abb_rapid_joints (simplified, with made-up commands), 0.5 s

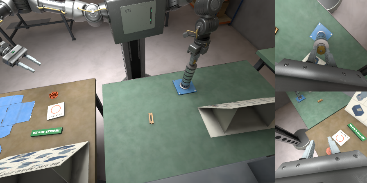R joints 43 115 -52 84 -76 63 -168, 264 -641 286, 35 61 -71, 87 -50 0, 44. L joints 130 26 -126 117 -60 25 -166, 474 213 240, 0 0 -100, -32 95 0, 27. Torso joints 676. Base. Camera 961 -241 790, -57 13 -81, 29 95 -5
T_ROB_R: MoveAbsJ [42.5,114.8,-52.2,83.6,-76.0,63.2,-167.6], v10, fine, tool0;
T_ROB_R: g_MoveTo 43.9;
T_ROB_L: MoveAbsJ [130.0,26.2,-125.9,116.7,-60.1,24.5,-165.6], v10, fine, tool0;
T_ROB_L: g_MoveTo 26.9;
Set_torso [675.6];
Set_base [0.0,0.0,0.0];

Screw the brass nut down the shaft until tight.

T_ROB_L: MoveAbsJ [129.1,26.8,-124.4,116.6,-61.7,24.3,-148.5], v20, fine, tool0;
T_ROB_L: g_MoveTo 41.9;
